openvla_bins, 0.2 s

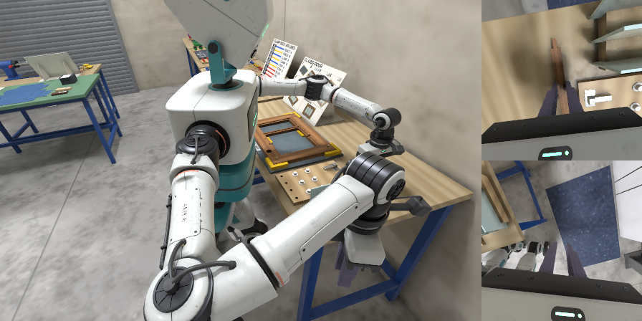R 212 233 499, 7 81 58, -17 59 -79, 24. L 484 78 913, 8 81 58, -96 22 -19, 21. Base. Camera 629, -7 -81 -58

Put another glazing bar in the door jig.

128 128 128 128 128 128 48 128 127 127 128 128 128 0 128 128 128
